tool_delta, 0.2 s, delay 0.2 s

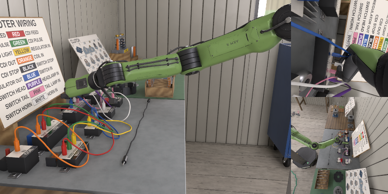R -272 285 982, -38 50 78, -91 -4 -41, 1, tips 17 34 107, 18 56 108, 6 45 63, -10 43 57. Base. Camera 358, 0 28 96, 100 0 0

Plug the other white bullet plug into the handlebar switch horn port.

R503501501499501500499t501505498i501494497m500500500r500500500 B500500500
